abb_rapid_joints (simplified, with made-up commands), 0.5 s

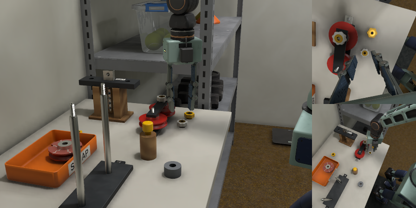R joints -5 17 -3 123 2 41 49, 421 11 73, 0 0 -100, -76 -65 0, 44. Torso joints 336. Base. Camera 22 854 405, 47 -82 -34, -87 -49 -1
MoveAbsJ [-4.6,16.7,-3.4,122.6,1.7,40.7,49.3], v10, fine, tool0;
g_MoveTo 44.0;
Set_torso [336.2];
Set_base [0.0,0.0,0.0];

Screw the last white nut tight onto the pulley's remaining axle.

MoveAbsJ [0.1,18.9,1.9,123.9,-0.8,37.0,23.0], v50, fine, tool0;
